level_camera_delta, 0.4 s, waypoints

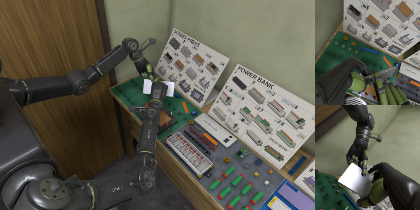R 14 718 818, 17 58 80, 8 -81 58, 58, tips 15 -4 124, 15 97 125, 6 43 74, -10 40 66, -21 39 60. L -7 704 843, 42 63 -65, -17 -65 -74, 3, tips 14 -38 124, 24 -55 125, 7 -56 124, -10 -42 56, -22 -41 51. Base. Camera 862, 1 72 70, 100 -1 0

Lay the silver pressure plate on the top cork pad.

R500500500499500499474t500513500i500490500m500500499r500500499l500501499 L500499500500500500497t503478490i497511495m499509496r500500500l501501501 B501500500
